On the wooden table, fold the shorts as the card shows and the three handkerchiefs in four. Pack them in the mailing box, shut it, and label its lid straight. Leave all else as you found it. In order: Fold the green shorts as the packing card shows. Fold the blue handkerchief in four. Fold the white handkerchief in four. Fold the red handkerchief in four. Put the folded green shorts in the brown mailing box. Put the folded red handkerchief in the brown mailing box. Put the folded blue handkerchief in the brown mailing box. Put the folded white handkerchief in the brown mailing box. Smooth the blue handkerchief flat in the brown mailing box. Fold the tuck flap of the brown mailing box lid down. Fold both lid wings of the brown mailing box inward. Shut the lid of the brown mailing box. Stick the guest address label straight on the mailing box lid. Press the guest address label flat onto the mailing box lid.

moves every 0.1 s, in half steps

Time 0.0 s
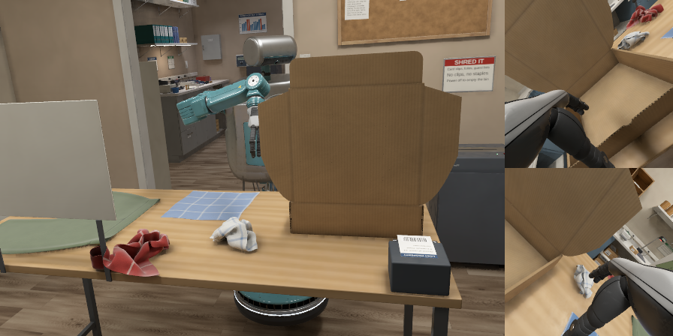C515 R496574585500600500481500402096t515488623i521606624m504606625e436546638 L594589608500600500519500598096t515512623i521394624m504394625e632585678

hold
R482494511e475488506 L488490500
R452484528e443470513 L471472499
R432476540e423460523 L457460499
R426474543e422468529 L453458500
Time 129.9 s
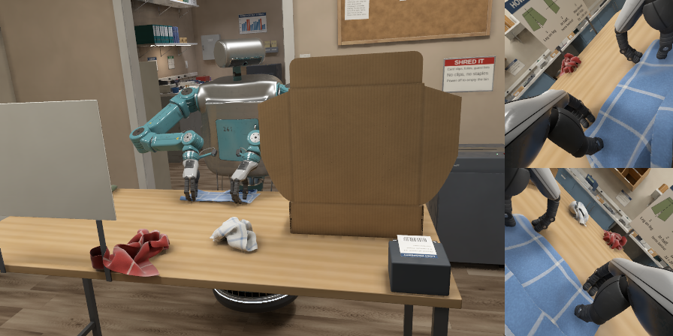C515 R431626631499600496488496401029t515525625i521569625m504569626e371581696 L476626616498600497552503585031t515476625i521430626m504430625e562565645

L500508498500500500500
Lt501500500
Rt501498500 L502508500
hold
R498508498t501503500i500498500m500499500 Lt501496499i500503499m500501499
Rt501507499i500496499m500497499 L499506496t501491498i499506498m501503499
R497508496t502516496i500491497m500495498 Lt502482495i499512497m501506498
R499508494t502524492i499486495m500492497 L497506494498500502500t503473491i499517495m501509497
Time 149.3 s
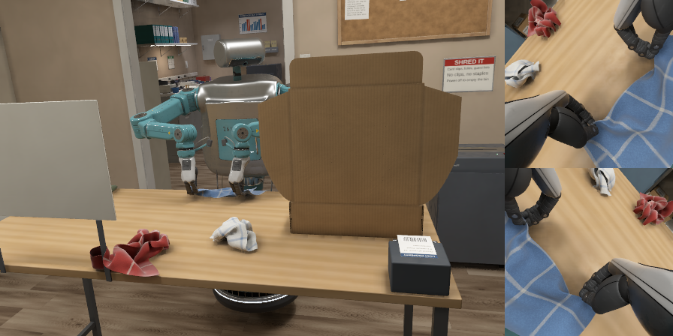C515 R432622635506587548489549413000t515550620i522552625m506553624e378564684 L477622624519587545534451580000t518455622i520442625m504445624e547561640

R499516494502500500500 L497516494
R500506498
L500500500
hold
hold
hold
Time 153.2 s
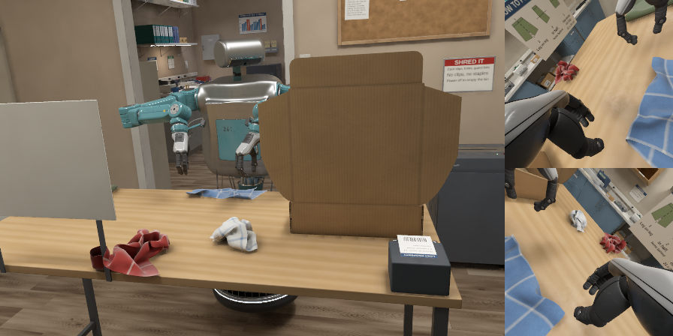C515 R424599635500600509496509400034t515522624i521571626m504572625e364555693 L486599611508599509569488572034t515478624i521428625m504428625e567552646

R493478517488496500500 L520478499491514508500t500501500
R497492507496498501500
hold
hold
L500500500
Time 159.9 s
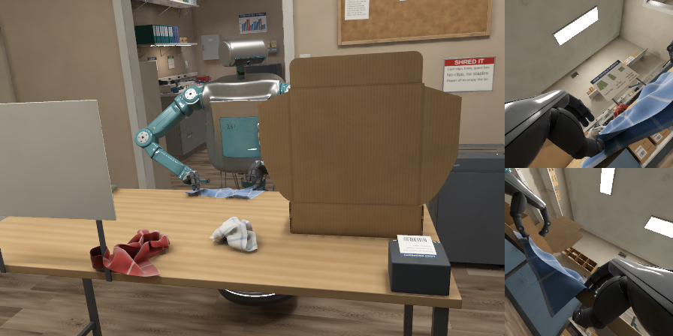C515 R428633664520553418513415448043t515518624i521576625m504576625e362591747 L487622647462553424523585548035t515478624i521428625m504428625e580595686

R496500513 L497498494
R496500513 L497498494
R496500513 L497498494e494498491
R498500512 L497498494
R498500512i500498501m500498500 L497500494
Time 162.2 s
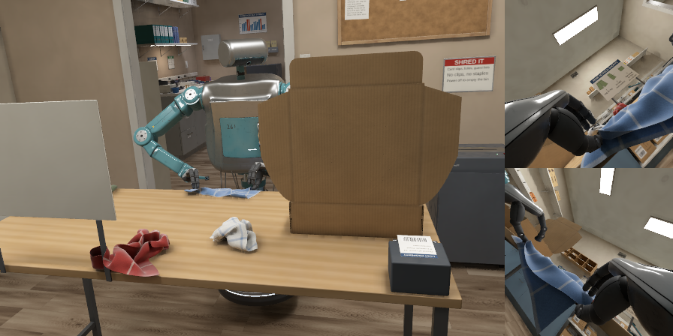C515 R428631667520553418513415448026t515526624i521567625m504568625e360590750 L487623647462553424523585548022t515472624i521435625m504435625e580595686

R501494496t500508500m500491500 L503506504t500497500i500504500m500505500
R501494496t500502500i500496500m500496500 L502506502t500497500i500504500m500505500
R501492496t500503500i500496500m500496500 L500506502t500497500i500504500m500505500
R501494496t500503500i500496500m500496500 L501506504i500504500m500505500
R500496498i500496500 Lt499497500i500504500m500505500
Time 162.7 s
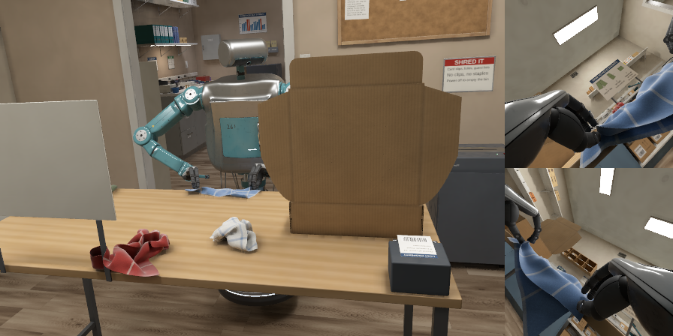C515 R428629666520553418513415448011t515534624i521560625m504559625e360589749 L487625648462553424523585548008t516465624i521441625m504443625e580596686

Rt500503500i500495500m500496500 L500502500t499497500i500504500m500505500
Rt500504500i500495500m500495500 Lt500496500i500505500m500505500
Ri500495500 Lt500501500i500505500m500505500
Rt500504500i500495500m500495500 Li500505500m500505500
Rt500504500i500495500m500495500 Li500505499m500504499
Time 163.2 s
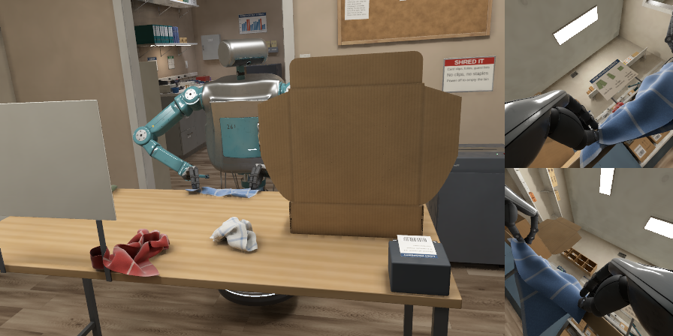C515 R428629666520553418513415448001t515538624i521554625m504554625e360589749 L487625648462553424523585548000t515463624i521447626m504450626e580596686

Rt500504500i500495499m500495500 Li500505499m500503500
Rt500504500i500494498m500494499 Lt500492498i499505498m500503498
Rt500505500i500495499m500498499 Lt502478492i498512494m501506496
Rt500506500 Lt504466484i498520489m501510493
Rt500507499 Lt505466482i499522488m501510494
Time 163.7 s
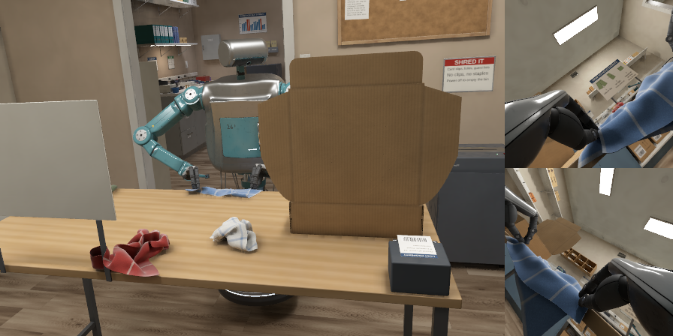C515 R428628666520553417513415449000t515541625i522551626m504552626e360589749 L487625648462553424523585548000t514460623i518452624m504455624e580596686

Rt501513495i498492497m501493497
Rt503529487i497480491m501486494 Li499523487
Rt506540478i496472485m502482491 Lt505469483i498524487m501510494
hold
Rt508535480 Li498523487m501506495
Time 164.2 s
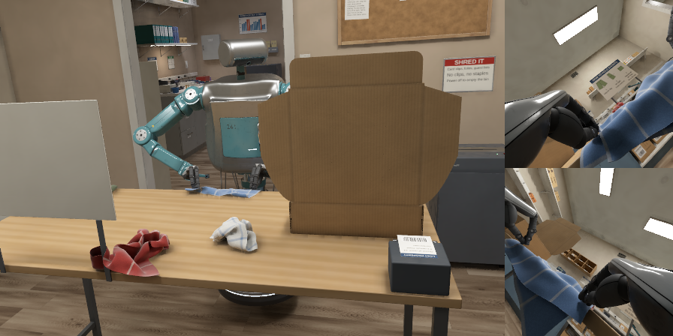C515 R428628666520553417513415449000t512550623i521547624m502550626e360589749 L487625648462553424523585548000t515457622i521452625m504456623e580596686

Rt508532481 Lt505469483
Rm503484491
Lm502505496
Lm502506496
hold
hold
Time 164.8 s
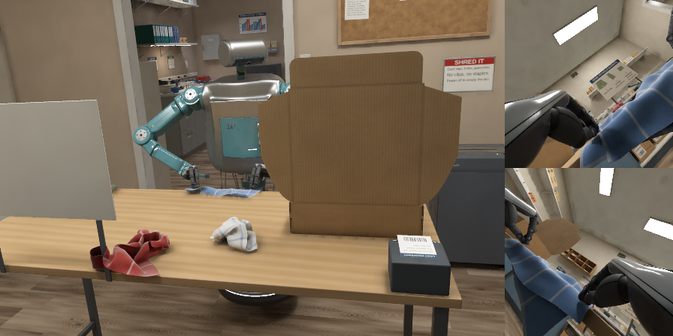C515 R428628666520553417513415449000t513550623i521546624m503550626e360589749 L487625648462553424523585548000t514455622i521451625m503455623e580596686

L500484498506498497500
L500468498513498494500t505475487i498519489m502504497
L500460498517500491500t503489496i499506497m501497500
L500460498519502491500t502504502i500494501m500491502
L494466489522502488500t501507502i500493500m500490502e504470475
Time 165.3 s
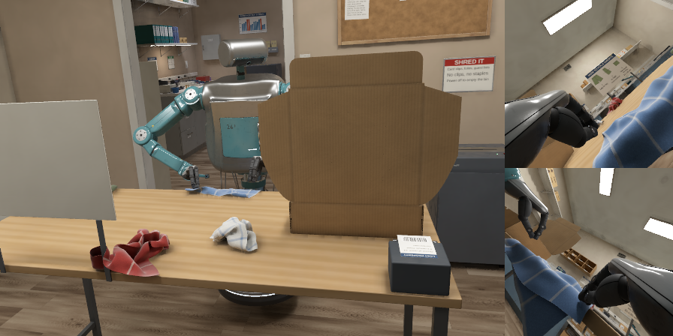C515 R428628666520553417513415449000t513550623i521546624m503550626e360589749 L487617647466565432529576558000t515457623i521447626m504449624e582592684

L489472480524502486500e496466466
L486472474526504486500t500505501e492466463
L486472474528504485500e490466463
L486474474528504485500e486464462
L486474474528504485500
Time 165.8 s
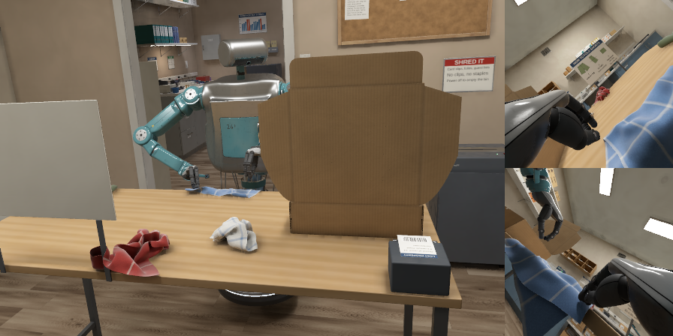C515 R428628666520553417513415449000t513550623i521546624m503550626e360589749 L484611641475583451540555573005t515463624i521443625m504443625e580583675

L486474474528504485500
L486474474528504485500
L486474474530504483500
L486474474530504483500
L486476474528504485500
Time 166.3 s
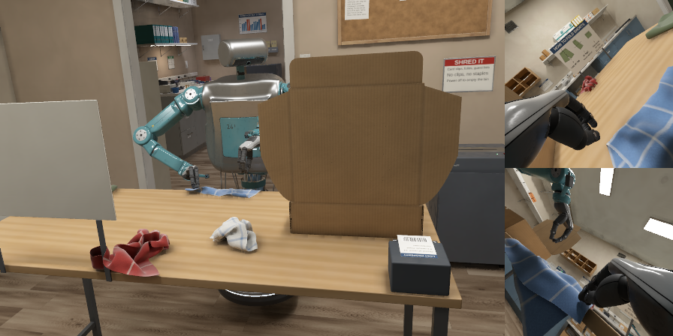C515 R428628666520553417513415449000t513550623i521546624m503550626e360589749 L481604635487596475549528583005t515463624i521443625m504443625e574572665

L486478476526504488500
L491486485517502491500
L497494494
L500500500
hold
hold
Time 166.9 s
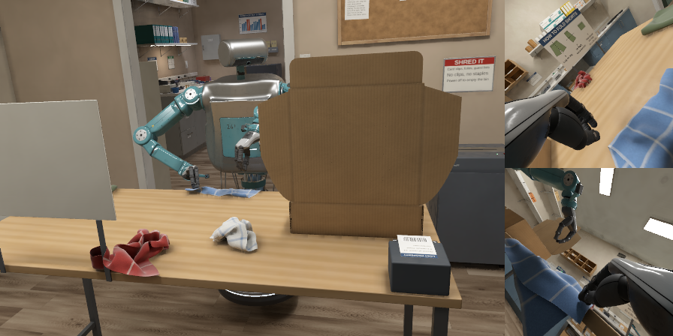C515 R428628666520553417513415449000t513550623i521546624m503550626e360589749 L479602633491598485551518584005t515463624i521443625m504443625e570567661

hold
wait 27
L498504498502500500500
L488522500509502494500e485500492
L478544502516502489500e467504487
L472554501518502489500
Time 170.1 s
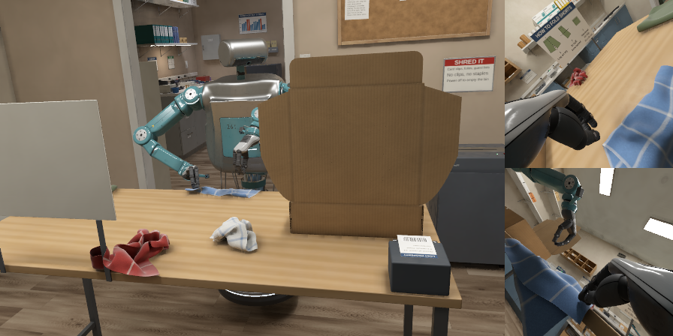C515 R428628666520553417513415449000t513550623i521546624m503550626e360589749 L478605634494599489552513584005t515463624i521443625m504443625e566568660

L472556501520504489500
L472556501520504489500
L474554502518502489500
L482540503511502492500
L494522501
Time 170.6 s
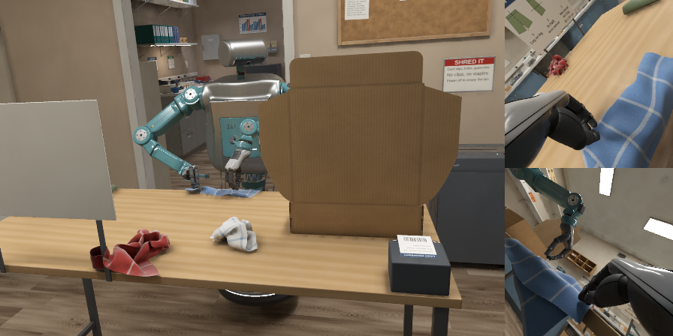C515 R428628666520553417513415449000t513550623i521546624m503550626e360589749 L471620635505600507555491583005t515463624i521443625m504443625e556572658

L500514498
L500514498
L500516500
L500516500
L500514498
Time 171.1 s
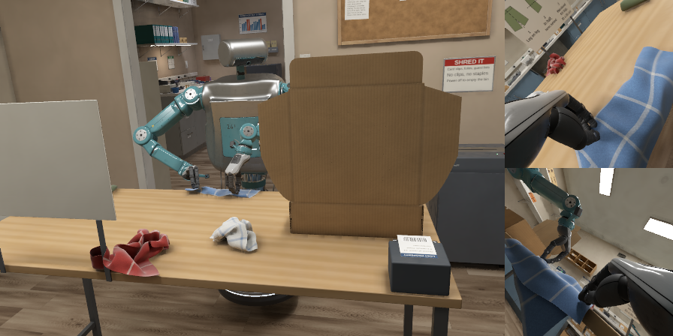C515 R428628666520553417513415449000t513550623i521546624m503550626e360589749 L471624635505600507555491583005t515463624i521443625m504443625e556574659

L500514498
hold
hold
hold
hold
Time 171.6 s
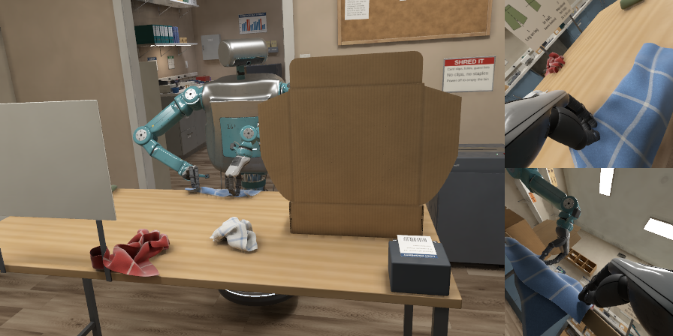C515 R428628666520553417513415449000t513550623i521546624m503550626e360589749 L471626634505600507555492583005t515463624i521443625m504443625e556575659

R500496500t507530483i497479488m502484491
R500486502t506526486i497482490m502486492
R502478502t505518491i498488494m501491494
R503476504t504504498i499497498m501497497
R501476504t503489501i501509501m501506499
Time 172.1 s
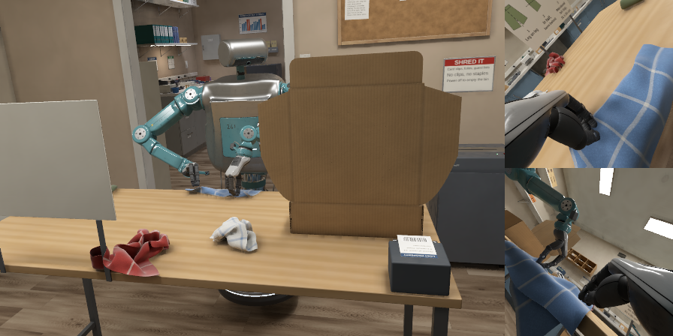C515 R428624666520553418513415448000t512549623i521547625m502550626e359587750 L471626634505600507555492583005t515463624i521443625m504443625e556575659

R500478502502500500500t503487502i501509501m501507500
R499482494512502502500t503488502i500508501
R500484486523506504500
R499486482527508504500m501501500
R499486482529508503500
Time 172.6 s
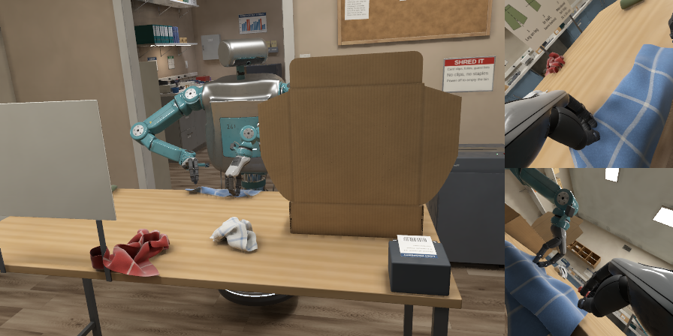C515 R428620664516564425512423437005t515537625i522557626m504557626e357584749 L471626634505600507555492583005t515463624i521443625m504443625e556575659

R501486482529508505500e494480466
R501486482529508505500
R501488480531508505500
R499488480531508503500
R501486482531506503500
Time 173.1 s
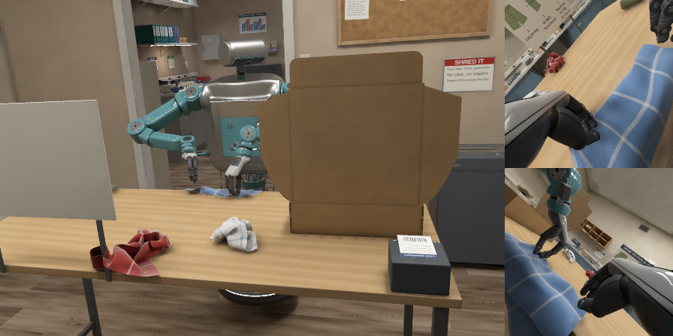C515 R428617660508583444510444418005t515537624i522557626m504557626e356579739 L471626634505600507555492583005t515463624i521443625m504443625e556575659

R499488482531508505500
R501488480529508505500
R501490480529508503500
R501498482531506503500
R501508482531504501500e511474454
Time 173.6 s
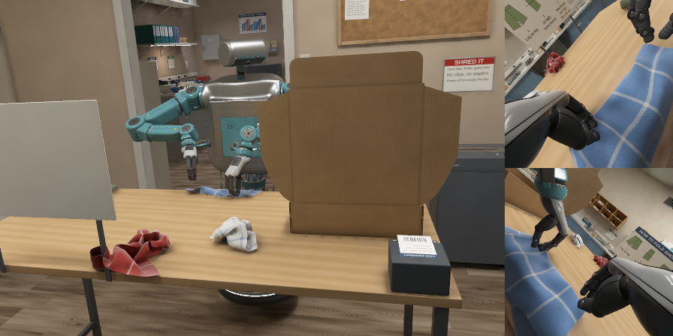C515 R428615656502595469506469405005t515537624i522557626m504557626e359574727 L471626634505600507555492583005t515463624i521443625m504443625e556575659

R501510482531504501500
R499510482529504501500
R499512482529504501500 Li500500501
R501512482531504501500
R501512480531502501500
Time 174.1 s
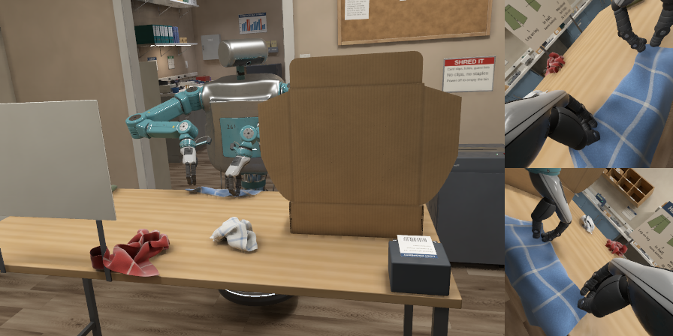C515 R428618652500600496503496400005t515537624i522557626m504557626e363569716 L471626634505600507555492583005t515463624i521443626m504443625e556575659

R501512482527502502500
R500512490516502499500
R499514496 Li500500499
R500514500
R500516500
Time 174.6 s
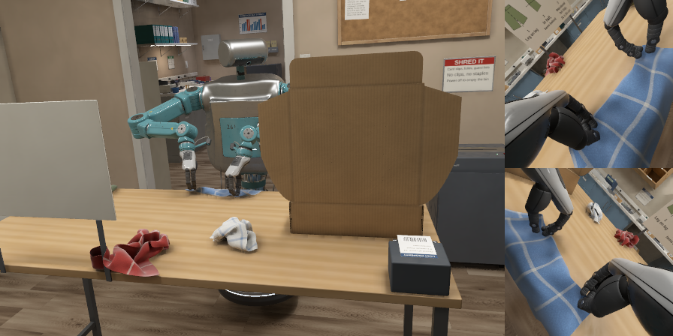C515 R428622650500600509502509400005t515537624i522557626m504557626e366569712 L471626634505600507555492583005t515463624i521444625m504443625e556575659

R500516500 Li500499500
R500514500
R500514500
R500514500
R500510500
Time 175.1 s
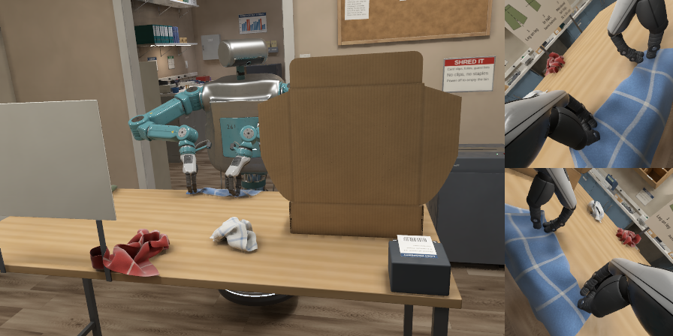C515 R428625650500600508502508400004t515537624i521556625m504557626e367571712 L471626634505600507555492583005t515463624i521443625m504443625e556575659

hold
hold
hold
hold
R498500488i499501500 L498500490
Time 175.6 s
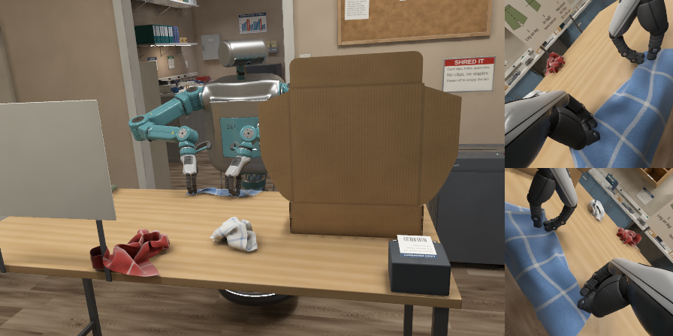C515 R428626650500600509502509400005t515537624i521556625m504557625e367571712 L471626634505600507555492583005t515463624i521443625m504443625e556575659

R496500474 L499500480
R494500466 L498500474e493490495
R494500466 L498500474
R495500468 L496500474
R495500468e512492484 L496502474
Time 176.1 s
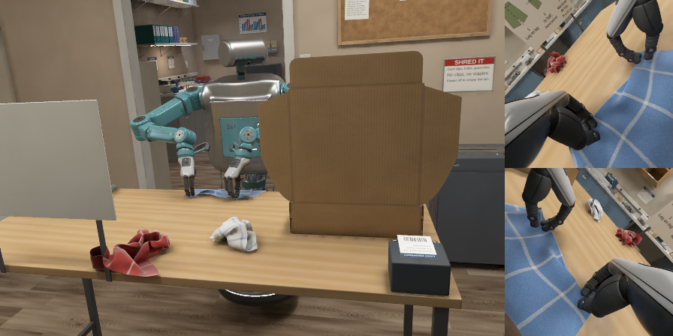C515 R427626642500600509502509400005t515537625i520557625m504557625e369571709 L470626628505600507555491583005t515463624i521443625m504443625e554574658

R495500468i501501500 L498500474
R493500469i501500500 L498500474
R495500468 L498500474
R495500468 L496500474
R495500468 L498500474
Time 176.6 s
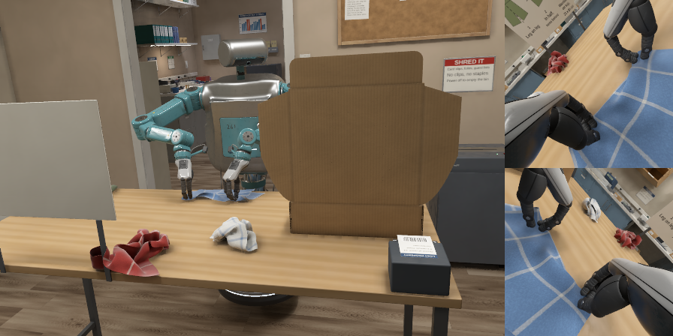C515 R425626634500600509502509400005t515537625i521557625m504557625e372569705 L469626622505600507555491583005t515463624i521443625m504443625e552573657

R495500468 L498500474i500500501
R495500468 L496500474
R495500468 L496500474
R495500468i500501501 L498500474
R493500469 L498500474
